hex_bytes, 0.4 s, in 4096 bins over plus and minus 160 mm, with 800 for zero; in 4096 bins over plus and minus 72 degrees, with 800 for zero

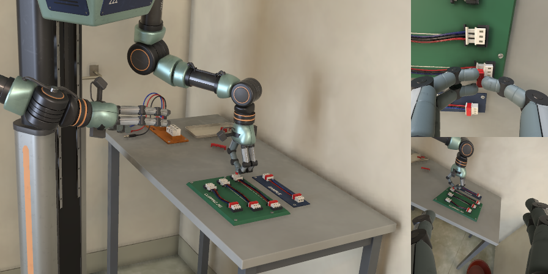R -109 457 1312, 78 29 56, 62 -45 -64, 126, tips 0 -75 146, 12 74 147, -12 74 147. L 142 697 1643, 0 100 0, -47 0 88, 3, tips 0 11 130, 12 -9 131, -12 -9 131. Base. Camera 736, 2 34 94, 100 -6 0

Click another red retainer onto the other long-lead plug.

80080080080080080000080080080080080080080080080080D80F815800800800FFF8007F47F4800800800800800800800800800
